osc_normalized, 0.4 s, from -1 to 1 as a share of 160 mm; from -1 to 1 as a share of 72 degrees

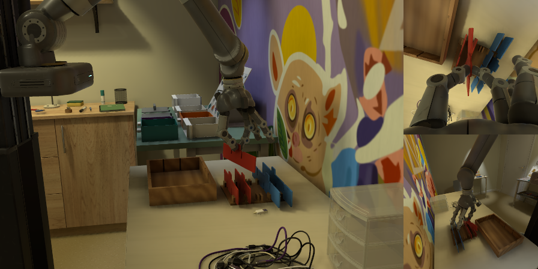R 645 -45 157, 7 3 -100, 88 46 7, 0, tips 0 -12 175, 30 98 175, 0 9 177, -30 105 172. Camera 562 -1250 482, -2 97 -24, 100 2 -2

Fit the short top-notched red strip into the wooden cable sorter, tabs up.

[-0.625, 0.155, 0.004, 0.005, -0.013, 0.495, 1.00, 0.000, 0.000, 0.000, 0.000, -0.012, 0.004, 0.000, 0.000, 0.000, 0.000, -0.024, 0.015]
